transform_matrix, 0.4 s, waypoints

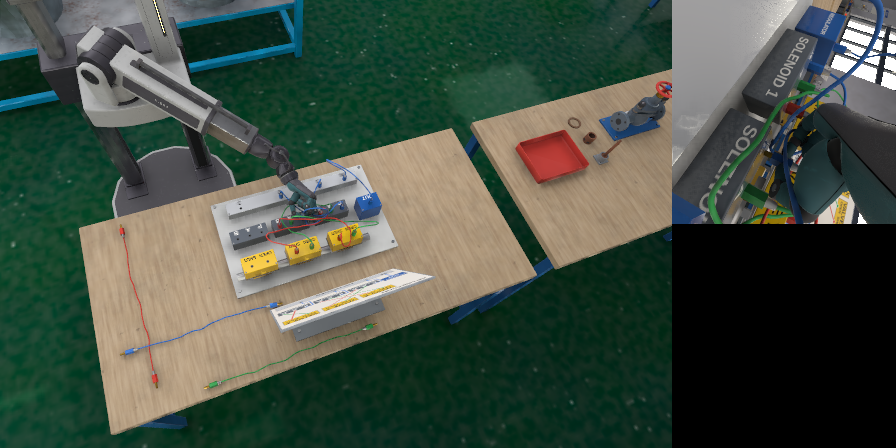R 619 448 884, 82 -40 -41, 42 91 -5, 0, tips 16 35 106, 19 57 104, 7 32 70, -8 29 64, -17 30 57. Base. Camera 1256 192 2276, -37 23 -90, 36 93 9
matrix: -0.393 0.419 0.819 0.619 0.127 0.906 -0.403 0.448 -0.911 -0.054 -0.409 0.884; gripper: 0.000; thumb: 0.016 0.035 0.106; index: 0.019 0.057 0.104; middle: 0.007 0.032 0.070; ring: -0.008 0.029 0.064; little: -0.017 0.030 0.057
base: 0.000 0.000 0.000

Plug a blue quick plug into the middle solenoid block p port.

matrix: -0.394 0.419 0.818 0.619 0.128 0.906 -0.403 0.448 -0.910 -0.054 -0.411 0.874; thumb: 0.020 0.056 0.091; index: 0.023 0.039 0.090; ring: -0.009 0.030 0.063; little: -0.016 0.030 0.058
